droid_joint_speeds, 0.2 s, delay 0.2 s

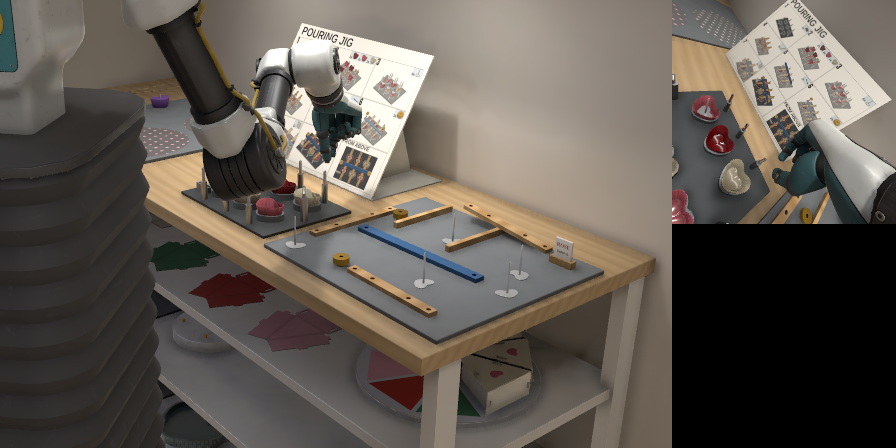R joints 10 20 99 10 -69 15, 503 -362 913, 4 -2 -100, 98 -20 5, 4, tips 15 33 124, 15 61 126, 7 44 74, -10 40 66, -21 39 60. Torso joints 438. Base. Camera -1126 -577 1447, 92 11 -38, 13 -99 1

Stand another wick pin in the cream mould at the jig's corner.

[-0.33, 0.48, 0.02, -0.03, 0.03, 0.91, 0.95, 0.000, 0.000, 0.000, 0.000, 0.000, 0.000, 0.000, 0.000, 0.000, 0.000, 0.000, 0.000, 0.000, 0.000, 0.000, 0.000, 0.000, 0.000, 0.00]
